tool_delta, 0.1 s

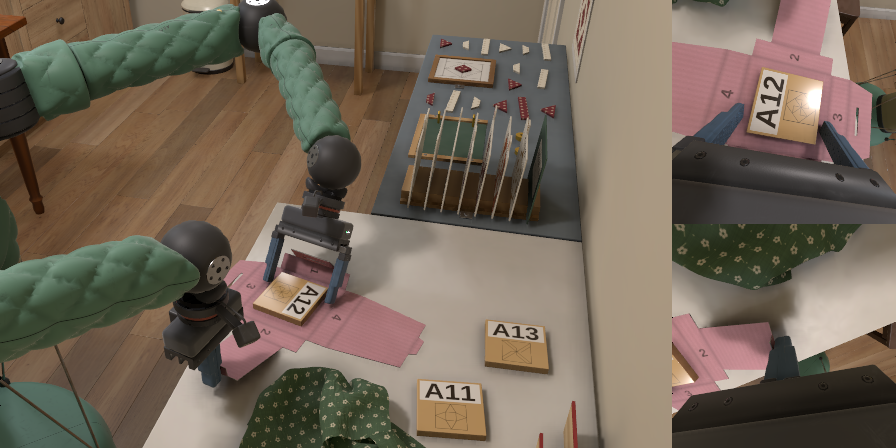R -173 732 669, -1 100 0, -47 -1 -88, 0. L -60 748 880, -27 82 -51, -88 0 47, 106. Camera 765, 0 58 82, 100 0 0

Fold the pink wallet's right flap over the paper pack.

R500486472500500500501 L498500505500500500499
